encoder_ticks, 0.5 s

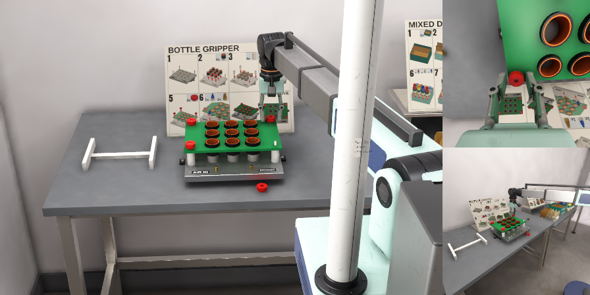R joints -14 90 175 175 0 -90 -163, 837 194 114, 0 0 -100, 5 100 0, 37. Torso joints 698. Camera -847 385 923, 88 -2 -48, -4 -100 -3
1891,3067,175,175,2048,1030,189,37,698

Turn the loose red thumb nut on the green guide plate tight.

1891,3067,175,175,2048,1030,141,18,698
